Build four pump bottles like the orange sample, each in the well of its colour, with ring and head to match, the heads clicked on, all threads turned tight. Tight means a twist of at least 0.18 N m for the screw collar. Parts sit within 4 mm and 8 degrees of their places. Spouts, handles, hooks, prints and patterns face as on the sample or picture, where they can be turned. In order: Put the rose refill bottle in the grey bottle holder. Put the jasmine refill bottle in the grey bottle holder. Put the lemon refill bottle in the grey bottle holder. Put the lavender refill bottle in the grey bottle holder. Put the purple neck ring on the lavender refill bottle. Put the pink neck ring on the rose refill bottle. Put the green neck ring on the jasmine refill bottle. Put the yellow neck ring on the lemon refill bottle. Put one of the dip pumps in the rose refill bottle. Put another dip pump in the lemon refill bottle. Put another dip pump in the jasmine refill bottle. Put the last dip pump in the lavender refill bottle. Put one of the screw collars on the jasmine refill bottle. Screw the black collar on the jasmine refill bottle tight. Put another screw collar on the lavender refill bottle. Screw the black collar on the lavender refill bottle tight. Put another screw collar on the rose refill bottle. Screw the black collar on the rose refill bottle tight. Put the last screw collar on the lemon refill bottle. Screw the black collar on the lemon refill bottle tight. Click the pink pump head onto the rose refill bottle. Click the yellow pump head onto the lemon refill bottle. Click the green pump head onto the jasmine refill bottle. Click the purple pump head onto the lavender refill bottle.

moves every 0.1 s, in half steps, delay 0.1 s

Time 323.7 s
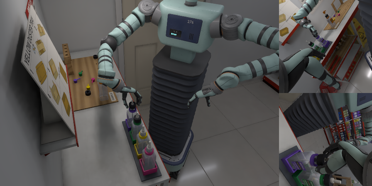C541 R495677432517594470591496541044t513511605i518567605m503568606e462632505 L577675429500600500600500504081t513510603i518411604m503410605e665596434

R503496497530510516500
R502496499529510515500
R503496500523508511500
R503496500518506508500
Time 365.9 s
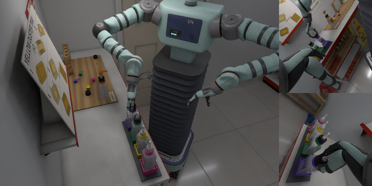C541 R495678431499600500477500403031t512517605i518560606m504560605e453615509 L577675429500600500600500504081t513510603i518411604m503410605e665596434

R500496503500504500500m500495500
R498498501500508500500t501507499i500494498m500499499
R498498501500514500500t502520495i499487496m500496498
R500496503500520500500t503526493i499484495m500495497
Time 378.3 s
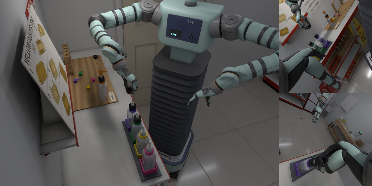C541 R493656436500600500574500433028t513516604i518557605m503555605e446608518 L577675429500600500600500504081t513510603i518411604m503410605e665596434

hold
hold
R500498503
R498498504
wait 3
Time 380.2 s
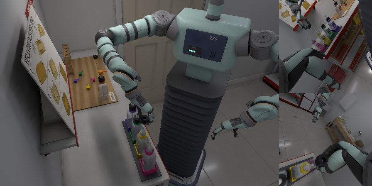C541 R510657386500600500574500433028t513516604i518557605m503555605e463609471 L595675380500600500600500504081t513510603i518411604m503410605e681596388

B528531501
B521524501
B513514500
Rt500517496 B505505500
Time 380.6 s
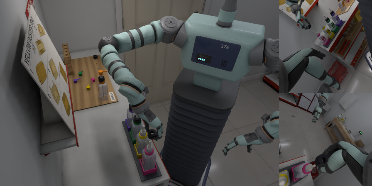C541 R516657370500600500575500433028t513516604i518557605m503555605e469608454 L601675363500600500600500504081t513510603i518411604m503410605e688596370

hold
hold
hold
hold
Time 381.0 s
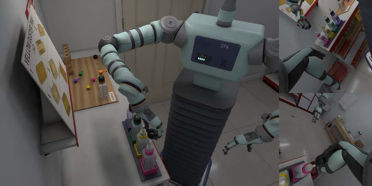C541 R516656371500600499574499433028t512516604i518557605m503556605e469608452 L601674365500600500600500504081t513510603i518411604m503410605e689596368

Rm501493498
hold
Ri499490497
hold
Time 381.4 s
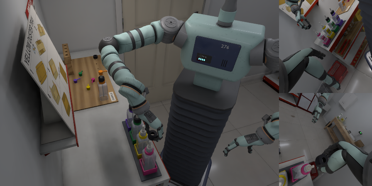C541 R516657369500600500574500433028t512516604i518557605m504556605e470609451 L601675363500600500600500504081t513510603i518411604m503410605e688597368

hold
R497504505
R494512505
R494516505t502518496
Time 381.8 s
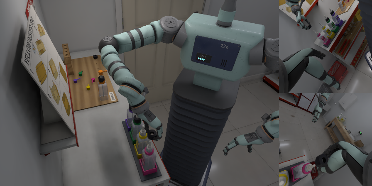C541 R516657371500600500574500433028t512516604i517557605m504556605e470609452 L601675364500600500600500504081t513510603i518411604m503410605e688596368

R495514504500502500500
hold
hold
hold
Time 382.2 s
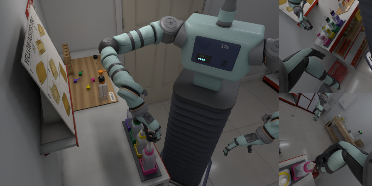C541 R515660371500600500574500433028t512516604i517557605m504556605e469611453 L601675364500600500600500504081t513510603i518411604m503410605e688597368

R498510501505500496500
R496524498511500491500
R496528495515500487500
R497530497517500486500
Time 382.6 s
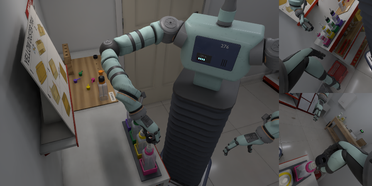C541 R515664370505600505574500433028t512516604i517557605m504556605e470613451 L601675364500600500600500504081t513510603i518411604m503410605e688597368

R497528500511500491500
R498524501
R498524501
R497522500
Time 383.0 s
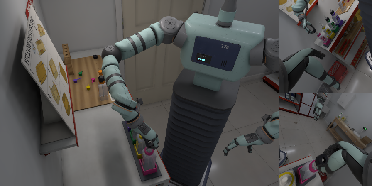C541 R514671370511599512574500433028t512516604i517557605m504556605e473617449 L601675364500600500600500504081t513510603i518411604m503410605e688596368

R497516500
R498510501
R501504504498500501500
R505502506495500504500
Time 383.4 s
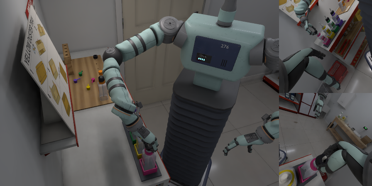C541 R514674370511599512574500433028t512516604i517557605m504556605e473620448 L601675364500600500600500504081t513510603i518411604m503410605e688596368

R504502507486500512500t503517496m500493497
R504502507480500517500
R504502507485500513500
R501502504
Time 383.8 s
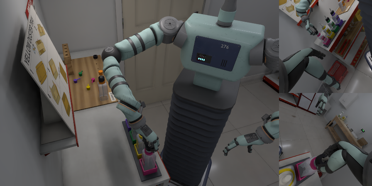C541 R514675370501600502574500433028t514516604i517557605m504555605e472620451 L601675364500600500600500504081t513510603i518411604m503410605e688596368

R500502503497500500500
R501500502
R501498502500500500500
hold
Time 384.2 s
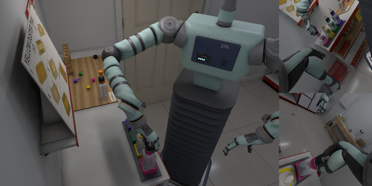C541 R514676370501600500574499433028t514516604i517557605m504555605e472620452 L601675364500600500600500504081t513510603i518411604m503410605e688597368

R500496503t500518496
R500496503500506500500
R500498503500514500500
R500498503500532500500
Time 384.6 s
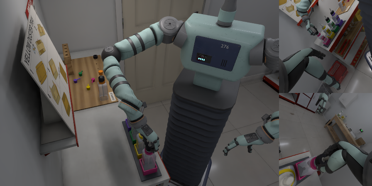C541 R514676370500600500572500430028t513516604i517557605m504555605e471620452 L601675364500600500600500504081t513510603i518411604m503410605e688597368

R500498503500552500500
R500498503500564500500
R500498503500572500500
R500498503500580500500
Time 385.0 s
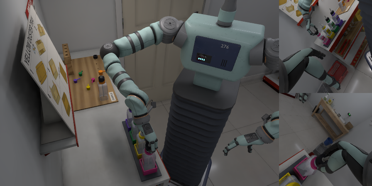C541 R514676370500600500538500407028t512516604i517557605m504556605e470617454 L601675364500600500600500504081t513510603i518411604m503410605e688596368

R498498501500586500500
R498498501500592500500
R500498503498598501500
R500498503500598503500
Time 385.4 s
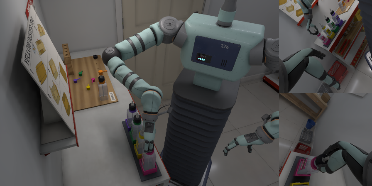C541 R514676370501600500472500404028t512516604i517557605m504556605e472621451 L601675364500600500600500504081t513510603i518411604m503410605e688597368

R500498503501596502500
R500498503501586502500
R501498504501570502500
R501498504501540502500
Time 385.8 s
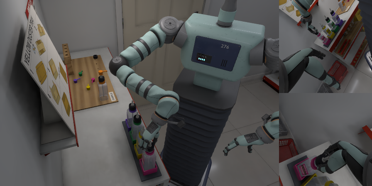C541 R514676370500600499418500443028t512516604i517557605m504556605e481626440 L601675364500600500600500504081t513510603i518411604m503410605e688597368

R500496503501514502500
hold
R500498506500500500500
hold
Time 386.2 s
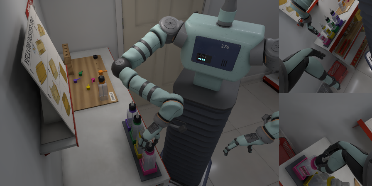C541 R514676370499600500411499454028t512516604i517557605m504556605e484625436 L601675364500600500600500504081t513510603i518411604m503410605e688596368

R500498503
Rt501513497i500493498m500495498
Rt500504500i500497500m500498500
R500498503500498500500t500499500i500501500m500501500
R500498503500496500500t500499500i500501500m500501500
R500498503500488500500t500499500i500502500m500502500
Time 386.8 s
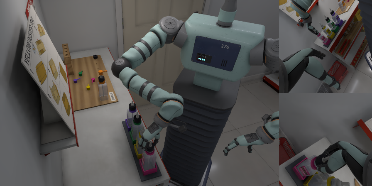C541 R514676370499600500412499453030t512515605i517558605m503556605e484626436 L601675364500600500600500504081t513510603i518411604m503410605e688596368

R500498503500466500500t500498500i500502500m500503500
R500498503499442498500t500495500i500507500m500508500e469496538
R500498503500420497500i500507500m500508500
R501496504502404499500t501498500i500505500
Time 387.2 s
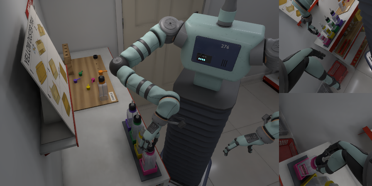C541 R514677370499600500427499432035t512513605i517561605m503560605e480626441 L601675364500600500600500504081t513510603i518411604m503410605e688596368

R500496503499398498500t501501500
R500498503499396498500
R500496503499400498500t500502500
R500496503499408498500
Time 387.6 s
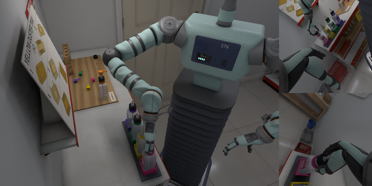C541 R514677370499600501494501400042t513511605i517566605m503566605e472622453 L601675364500600500600500504081t513510603i518411604m503410605e688596368

R500496503499414498500
R500496500500416497500
R500494500500412497500
R501494502499406498500
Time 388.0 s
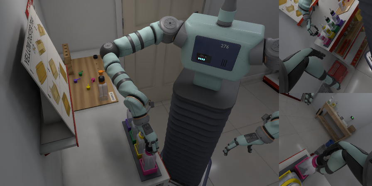C541 R514677371500600500558501418041t513512605i517566605m503566605e470616453 L601675364500600500600500504081t513510603i518411604m503410605e688596368

R501496504500400500500
R501498504500398500500
R503496503500396500500
R503496503500396500500
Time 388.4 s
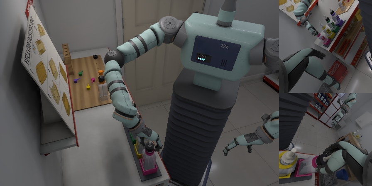C541 R514677371500600500598500480041t513512605i517566605m503566605e477621443 L601675364500600500600500504081t513510603i518411604m503410605e688596368

R501496504500396500500
R498498504500396503500
R498498504500396503500
R498496504500398503500
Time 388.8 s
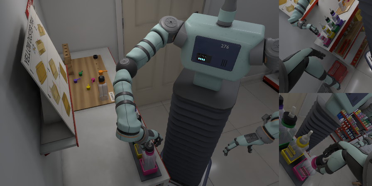C541 R514677371502600500583499556041t513512605i517566605m503566605e492620426 L601675364500600500600500504081t513510603i518411604m503410605e688596368

R498496504500408506500
R498496504500426506500
R497496503500458503500
R497496503500486503500
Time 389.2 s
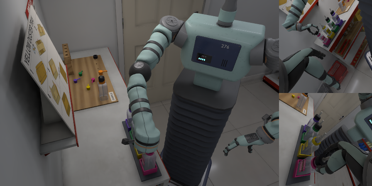C541 R514676371501600500528499596041t513512605i517566605m503566605e504618418 L601675364500600500600500504081t513510603i518411604m503410605e688596368

hold
hold
Rt500503500i500497500m500497500
R500498503500502500500t500505500i500495500m500495500
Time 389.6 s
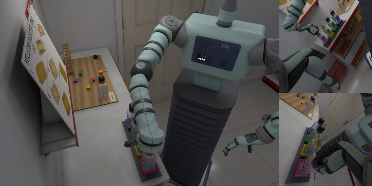C541 R514676371500600500522500597041t513512605i517566605m503566605e505618417 L601675364500600500600500504081t513510603i518411604m503410605e688596368

Rt500505500i500495500m500495500
R500496503500502500500t500505500i500496500m500496500
R500496503500504500500t501510498i500494499m500497499
R498498504500510500500t502521495i500487497m500493498
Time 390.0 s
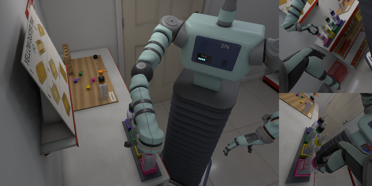C541 R514676371500600501524499597032t513516605i517561605m503561605e506618417 L601675364500600500600500504081t513510603i518411604m503410605e688596368

R498498504500534500500
R500496503500558500500t501517496i500487497m500493498
R500498503499580498500t501514497i499489498
R498498504499596498500t501511497i499492498m500496499
